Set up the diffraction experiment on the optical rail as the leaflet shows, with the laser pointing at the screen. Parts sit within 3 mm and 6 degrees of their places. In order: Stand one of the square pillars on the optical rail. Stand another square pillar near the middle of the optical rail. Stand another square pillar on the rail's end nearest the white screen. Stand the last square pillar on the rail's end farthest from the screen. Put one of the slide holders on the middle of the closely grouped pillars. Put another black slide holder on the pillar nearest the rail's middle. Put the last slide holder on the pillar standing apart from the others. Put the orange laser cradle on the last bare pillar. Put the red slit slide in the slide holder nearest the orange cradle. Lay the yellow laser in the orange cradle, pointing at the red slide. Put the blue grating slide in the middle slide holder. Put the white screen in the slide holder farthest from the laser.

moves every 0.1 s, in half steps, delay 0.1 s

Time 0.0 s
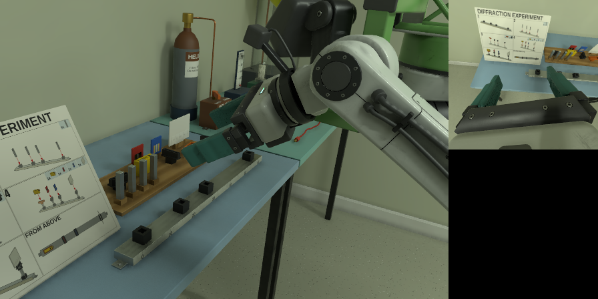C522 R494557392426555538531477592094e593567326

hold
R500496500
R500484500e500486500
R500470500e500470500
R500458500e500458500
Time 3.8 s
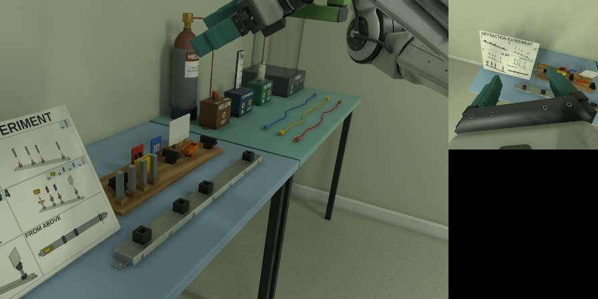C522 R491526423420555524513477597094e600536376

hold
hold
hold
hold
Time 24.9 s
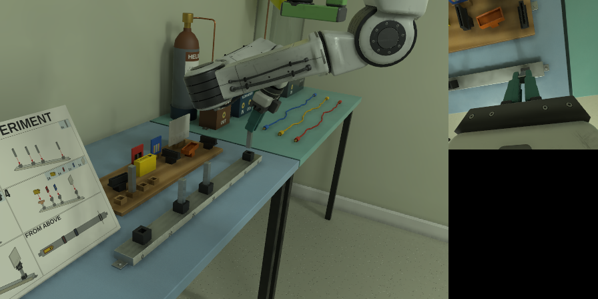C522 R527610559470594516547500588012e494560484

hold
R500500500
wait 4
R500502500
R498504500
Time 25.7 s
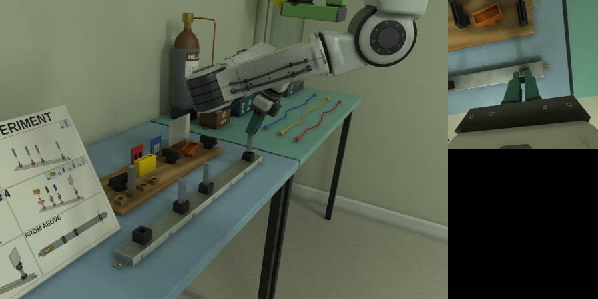C522 R527613559470594516547500588012e494562484

R498508500
R500508500
R502510500
R500510498
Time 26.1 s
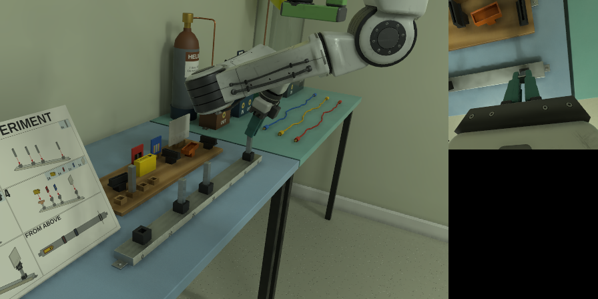C522 R527614559470594516547500588012e495562484

R500510500
R500510500
R500510500
R500510500
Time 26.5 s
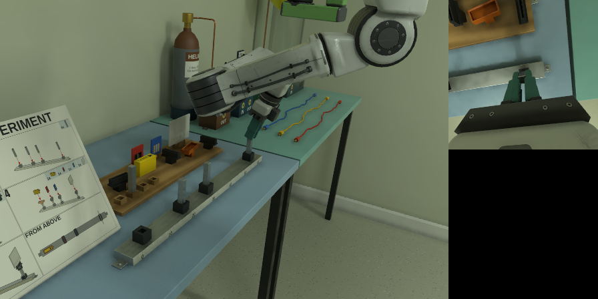C522 R527617559470594516547500588012e495563483

R500510500
R500510500
R500508500
R500508500
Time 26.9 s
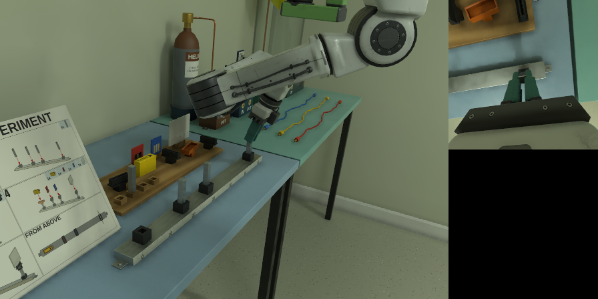C522 R527619559470594516547500588012e495564483

hold
hold
hold
R500500500500498500510
R500500500500498500508
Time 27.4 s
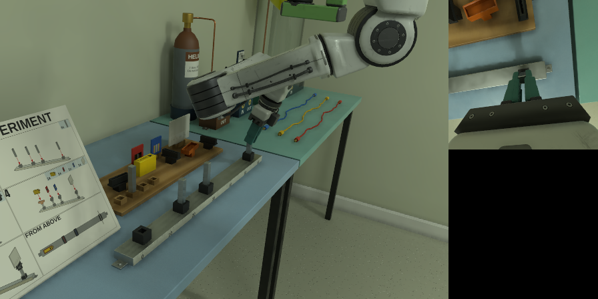C522 R527620559470594516547500588012e496565483

hold
hold
hold
hold
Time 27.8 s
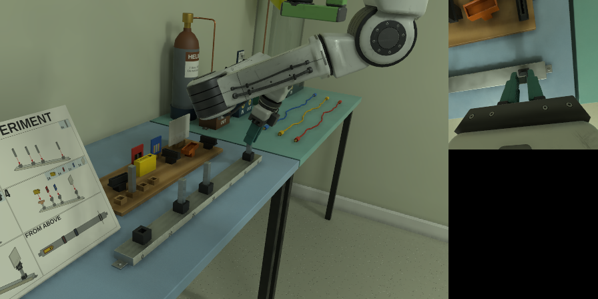C522 R527620559470594516546500589020e496565483

R500492500500502500509
R500478500
R498454498
R495430495
R479420482e469432490
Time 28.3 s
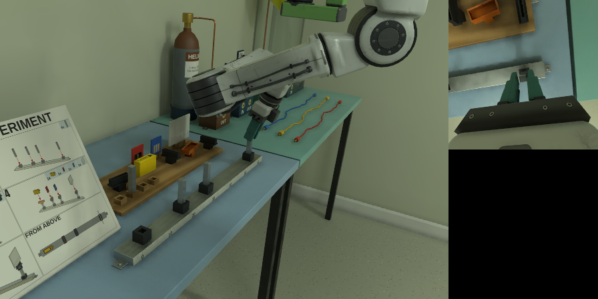C522 R527615559470594516547500588020e495563483

R457422461e463422458
R436444443e471444419
R423476432500498500500e484472393
R418498427
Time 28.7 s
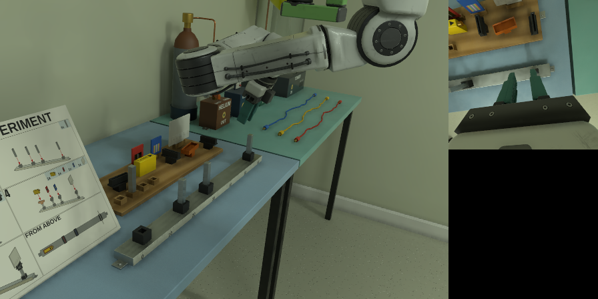C522 R518600552470594516547500588029e488550475

R417506425
R415508425
R415510425
R415510425
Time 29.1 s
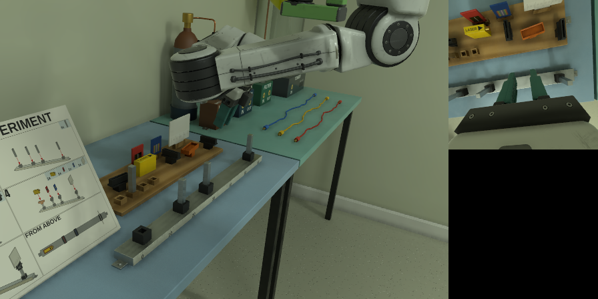C522 R501601536470594516546500589029e489547449

R415510425
R415510425502500502500
R417510425
R416508427
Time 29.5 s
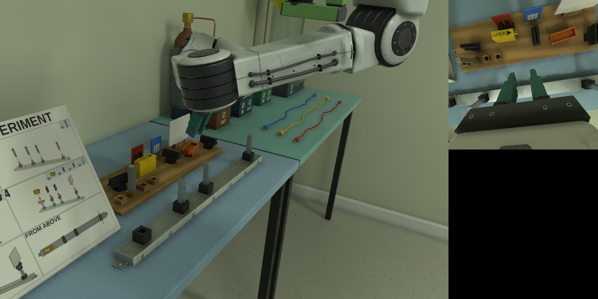C522 R482603520469594516546500589029e495544428

R414508427
R414510427
R415510425
R420510428
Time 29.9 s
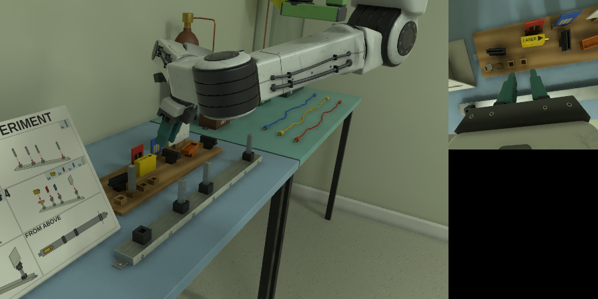C522 R467605506469594517546500589029e502543415

R427510435
R446516453
R474526477500500502500
R493526495
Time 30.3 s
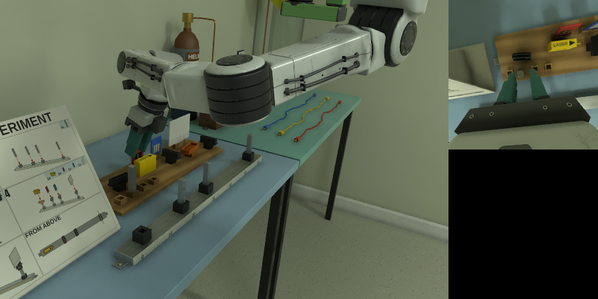C522 R449608491469594517546499589029e507543409

R500514500
hold
hold
hold
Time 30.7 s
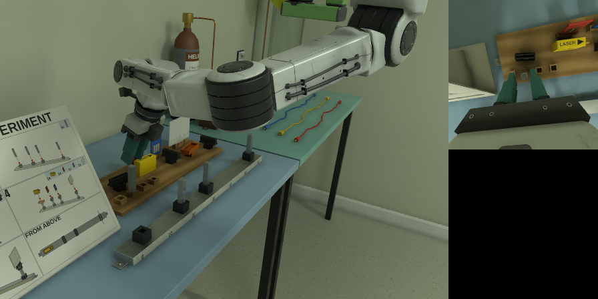C522 R448611490468593517546500589029e507545409

R500510500
R500520500
R502534500
R502542500500500500479
R502540500
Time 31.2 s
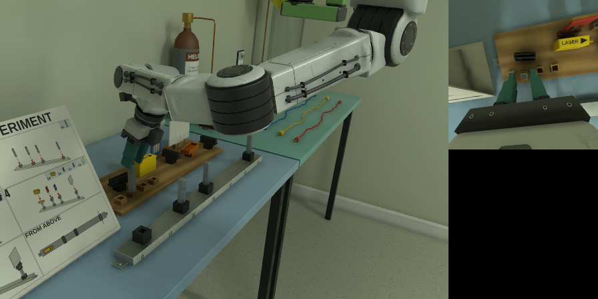C522 R448615490468593516546500589029e508547410

R500528500
R500514500
hold
R500500500
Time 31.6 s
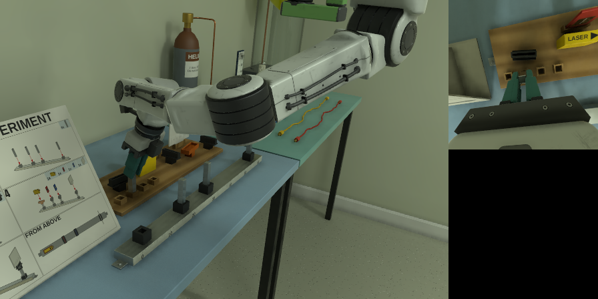C522 R448622490468593517546500589013e508551411

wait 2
R500486500500500500490
R500468498
R504450491500492500500
R506446481500482500500
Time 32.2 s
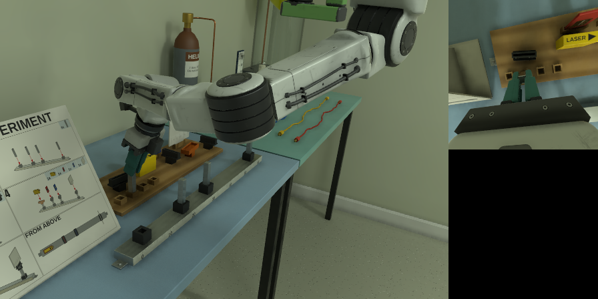C522 R448619490468593516546500589013e508550410

R508460469500472500500e505472483
R510480459500466500500
R511492455500462500500
R513494456500460500500
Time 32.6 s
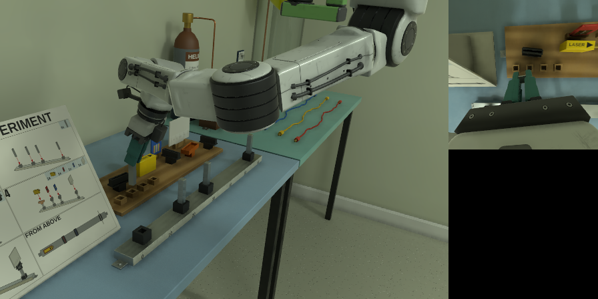C522 R450611484466593510529500596012e509544406

R512496458498462500500
R515496456500462500500
R513496456500462500500
R515494456500462500500
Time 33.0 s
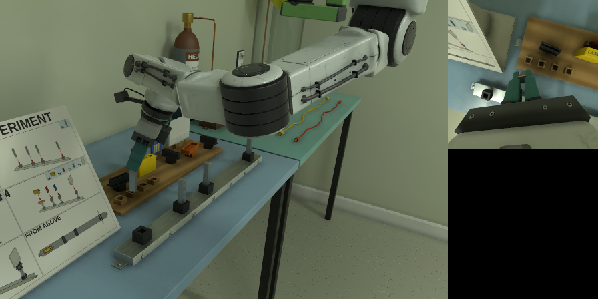C522 R452610476464593502505500600012e513545402

R512496458498462500500
R515496456500460500500
R515494456500460500500
R515494456500462500500
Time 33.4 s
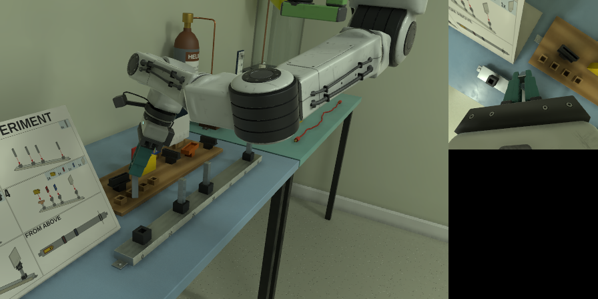C522 R455609465466593490473500596012e517546400

R514496458500462500500
R515496456500462500500
R515496456498462498500
R515496456498462498500
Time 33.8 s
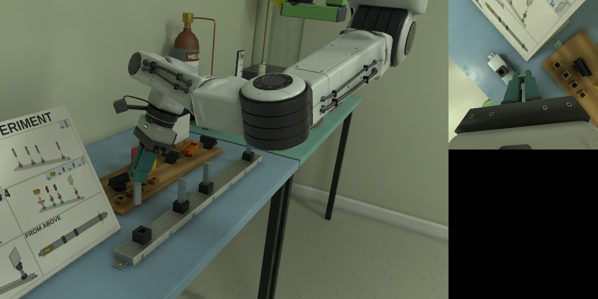C522 R458608456469593481447499585012e520547397

R516494458500462500500
R516494458500462502500
R514494458500462500500
R514498460500462500500
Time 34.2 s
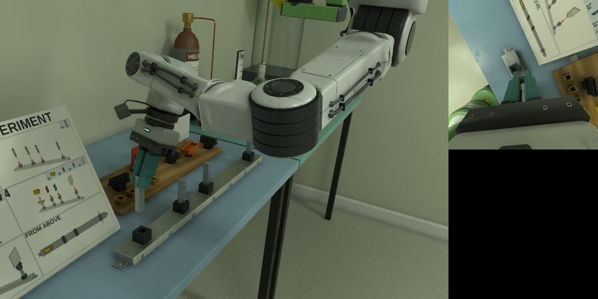C522 R462607447476593474425500566012e523548395

R513508466500470500500
R509520475498478500500
R504526489
R502526498
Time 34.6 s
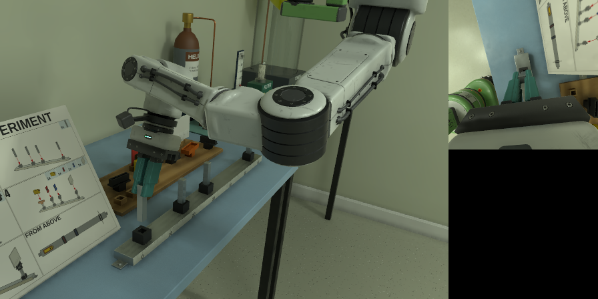C522 R464609440483593469412500548012e526551394

R502516500500500500500
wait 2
R500498500
hold
R500500500
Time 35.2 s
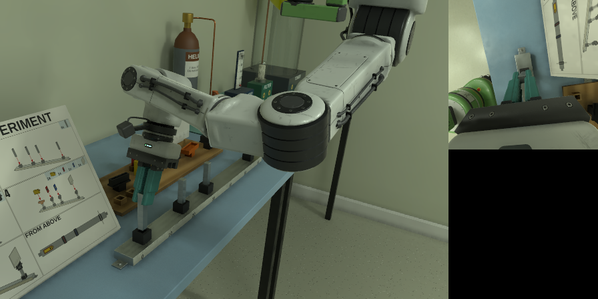C522 R464613439483593468412500547012e526552394

R500502500
R500506500
R500508500
R500508500
R500508500
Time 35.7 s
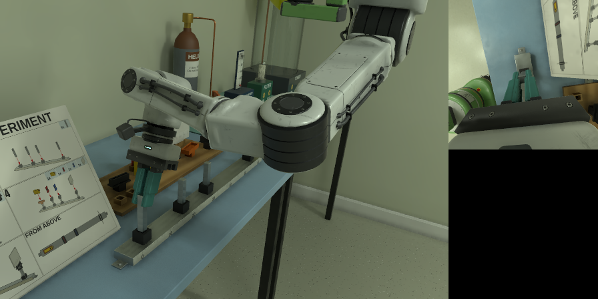C522 R464614439483593468412500547012e527553394

R500510500
R500510500
R500510500
R500510500
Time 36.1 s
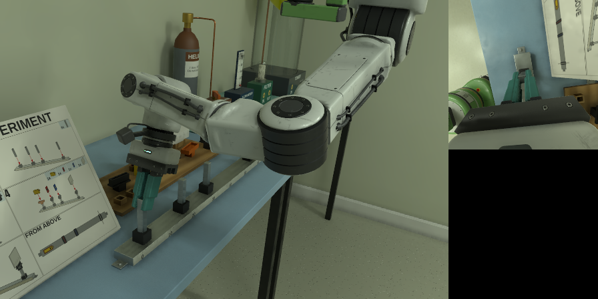C522 R464616439484593468412500547012e527554394

R500510500
R500510500
R500510500
R500510500
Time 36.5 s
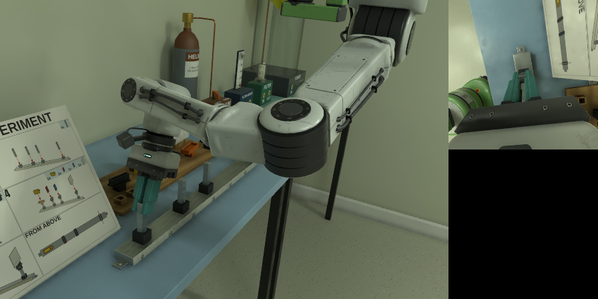C522 R464618439483593468412500547012e527555395

R500506500
hold
hold
R500500500502500500510
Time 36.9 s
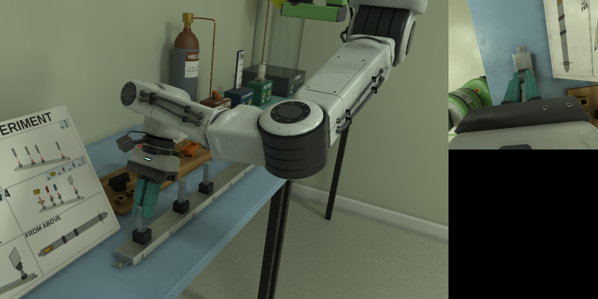C522 R464620439484593468412500547012e527556395

R500500500502500500508
hold
hold
hold
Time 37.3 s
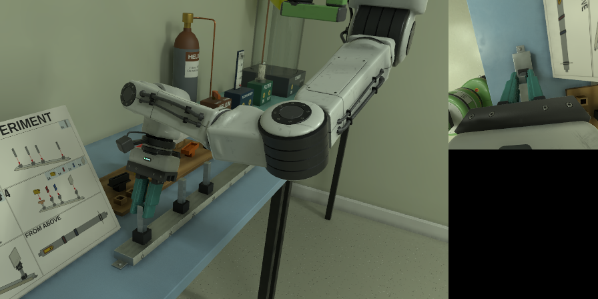C522 R464620439484594469412500547020e528556395

hold
R502492500500500500508
R502480500
R500460502
